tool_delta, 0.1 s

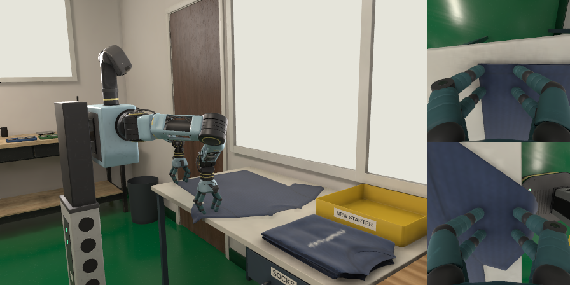R -40 515 1378, -1 100 0, -89 0 -45, 40, tips 19 -28 131, 19 28 131, -19 28 131, -19 -28 131. L -207 515 1854, 0 100 1, 89 0 46, 40, tips 19 28 131, 19 -28 131, -19 -28 131, -19 28 131. Base. Camera 532, -1 16 99, 100 3 0

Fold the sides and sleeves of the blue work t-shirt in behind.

R500499502500500500501t500500500i500501500m500500500r500500500 L500500502500500500501t500500500i500500500m500500500r500500500 B500500500
